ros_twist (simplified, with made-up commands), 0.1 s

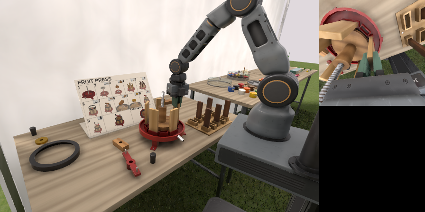R 456 -14 170, 0 0 -100, -52 -86 0, 11. Base. Camera 58 719 500, 52 -76 -38, -82 -58 3

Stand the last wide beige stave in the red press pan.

twist: {linear: {x: 0.000, y: 0.000, z: 0.000}, angular: {x: 0.00, y: 0.00, z: 0.00}}
gripper: {position: 0.024}
cmd_vel: {linear: {x: 0.000, y: 0.000}, angular: {z: 0.00}}
